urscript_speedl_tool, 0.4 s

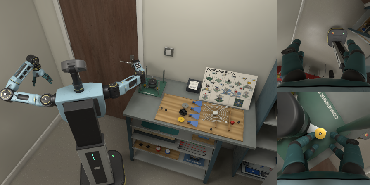R -11 1420 1611, 25 91 -34, -82 0 -58, 32, tips 18 -26 131, 19 22 131, -19 23 131, -19 -22 131. L -819 1144 1363, 0 100 0, 98 0 18, 112, tips 19 66 131, 19 -66 131, -19 -66 131, -19 66 131. Base. Camera 1457, -2 69 73, 100 4 0

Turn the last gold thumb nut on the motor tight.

speedl(in_tool([-0.041, -0.004, -0.019, 0.00, 0.00, 0.00]), a=5) # right
rq_move(192) # right
set_thumb([-0.001, 0.004, -0.001]) # right
set_index([0.000, 0.000, 0.000]) # right
set_middle([0.000, 0.000, 0.000]) # right
set_ring([0.000, 0.000, 0.000]) # right
speedl(in_tool([-0.002, 0.001, -0.001, 0.00, 0.00, 0.00]), a=5) # left
rq_move(0) # left
set_thumb([0.000, 0.000, 0.000]) # left
set_index([0.000, 0.000, 0.000]) # left
set_middle([0.000, 0.000, 0.000]) # left
set_ring([0.000, 0.000, 0.000]) # left
set_base([0.000, 0.000, -0.002])
